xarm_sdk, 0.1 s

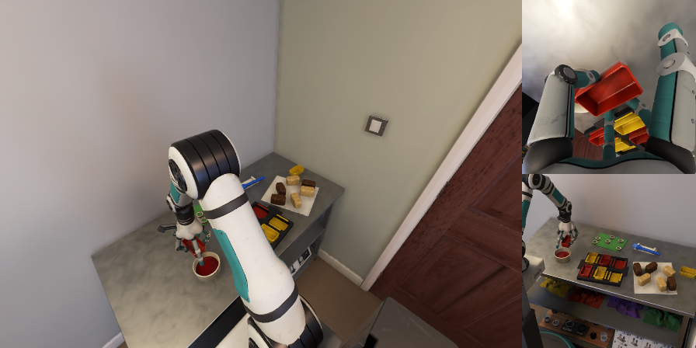R 551 -38 103, 0 1 -100, 5 -100 -1, 58, tips 0 -37 147, 98 -32 141, 22 30 146, -22 30 146, -97 -32 140. Base. Camera 3 125 866, 55 -56 -62, -71 -70 0
arm.set_servo_cartesian([551.3, -37.6, 102.6, -179.5, -0.1, 2.8])
arm.set_gripper_position(314)
arm.move_thumb(0.0, -37.3, 146.7)
arm.move_index(97.6, -31.5, 140.7)
arm.move_middle(21.5, 30.2, 146.4)
arm.move_ring(-21.6, 30.4, 146.2)
arm.move_little(-96.9, -31.5, 140.4)
base.move(0.0, 0.0, 0.0)

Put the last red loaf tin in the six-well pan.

arm.set_servo_cartesian([543.2, -57.8, 102.6, -180.0, -0.3, 7.0])
arm.set_gripper_position(236)
arm.move_thumb(0.0, -31.8, 145.0)
arm.move_index(97.5, -31.5, 140.8)
arm.move_middle(20.4, 26.3, 145.4)
arm.move_ring(-20.3, 26.5, 145.2)
arm.move_little(-96.7, -31.6, 140.5)
base.move(0.0, -0.2, 0.0)
